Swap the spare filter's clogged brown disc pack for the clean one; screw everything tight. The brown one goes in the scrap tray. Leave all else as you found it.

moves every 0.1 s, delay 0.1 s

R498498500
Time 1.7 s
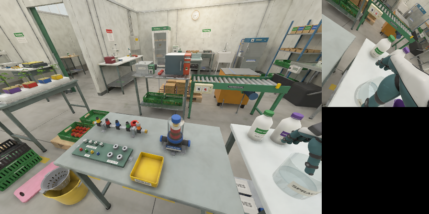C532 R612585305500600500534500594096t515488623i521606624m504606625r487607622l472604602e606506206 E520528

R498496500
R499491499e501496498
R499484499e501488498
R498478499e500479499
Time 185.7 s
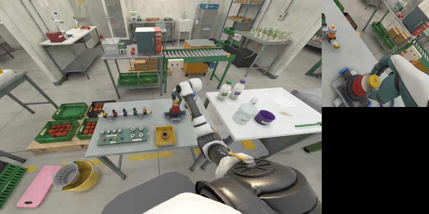C546 R528634394501600500442500581037t515520624i524573625m506573626r490540566l479539559e556614303 E478546

R499497500500447501500
R499497500500452501500
R499498499500457501500
R499498498500464500500
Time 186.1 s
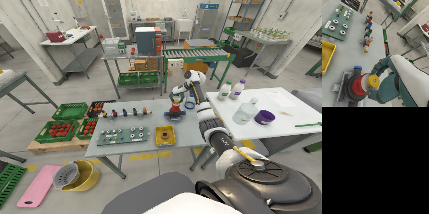C546 R528634394500600500402500521037t515520624i524573625m506573626r490540566l479539560e554602315 E478546

R499497497500479500500
hold
hold
hold
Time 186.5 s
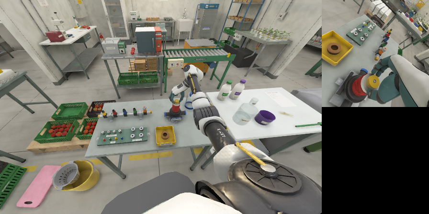C546 R529634394500600499401500487037t515520624i524573625m506573626r490540566l479539560e549592322 E478546

hold
hold
R499498499500501500500t500505500i500496500m500494500
R499498498500502500500
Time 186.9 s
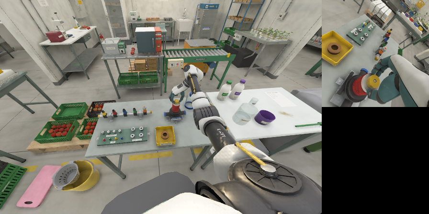C546 R529634394500600499401500488037t515520624i524573625m506573626r490540566l479539560e548592322 E478546

Rt500505500i500496500m500494500
R500498498500502500500t500501500i500496500m500494499
R500498498500502500500t500499500i500496500m500494500
R499498498500504500500i500496500m500499499
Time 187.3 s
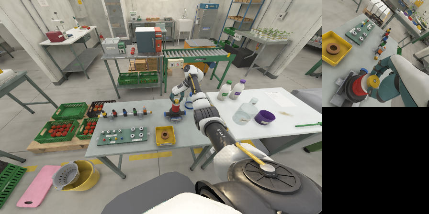C546 R529634394500600499400500490028t515524624i524567625m506567626r490540566l479539560e549593322 E478546

R500498498501511500500t501502500i500500499m500498499
R501498498500521500500t502514497i499497499m500494497r500500498l500501499
R501498498500535500500t503524494i499492498m499489496r500500497l500500497
R500498499500546500500t503529490i498487496m499485493l501500497
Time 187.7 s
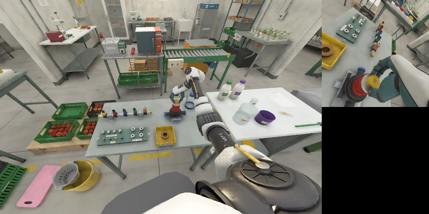C546 R529634394500600499401500511026t515526624i524566625m507566626r490540565l479539559e553598318 E478546

R499498498501553500500t502527491m499484494r500500497l501500497
R499498498500555500500i498486496r500500497l501501497
R499498499500556500500t502524492i498487496
R499499499500557499500t503526491i498486496m499483493r499500497l500500498
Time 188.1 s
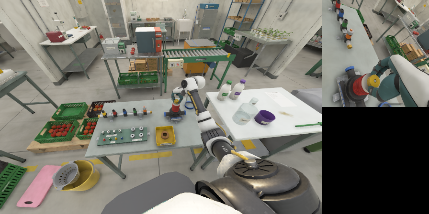C546 R528634394499600500434500575024t514527624i524566625m506567626r491540561l479540555e558611305 E478546

R500499499500559499500l500500498
R500499499500559500500r500500497l500500498
R500498498500558499500l500501498
R500499498499558499500
